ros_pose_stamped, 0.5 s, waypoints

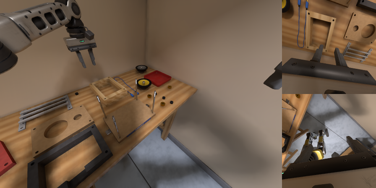R 268 -302 1213, 0 0 -100, 0 -100 0, 110. L 593 266 1112, 0 0 -100, -68 73 0, 37. Base. Head 0 40. Camera 125 0 1304, 77 0 -64, 0 -100 0
right_pose: {position: {x: 0.2677, y: -0.3015, z: 1.2134}, orientation: {x: -1.000, y: -0.001, z: 0.000, w: 0.001}}
right_gripper: {position: 0.1100}
left_pose: {position: {x: 0.5929, y: 0.2658, z: 1.1116}, orientation: {x: -0.368, y: 0.930, z: -0.001, w: 0.000}}
left_gripper: {position: 0.0375}
base: {forward: 0.0000, left: 0.0000, turn_left: 0.000}
head: {pan: -0.002, tilt: 0.700}

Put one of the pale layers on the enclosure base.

left_pose: {position: {x: 0.5917, y: 0.2740, z: 0.9342}, orientation: {x: -0.372, y: 0.928, z: 0.000, w: 0.000}}
base: {forward: 0.0002, left: 0.0000, turn_left: 0.000}
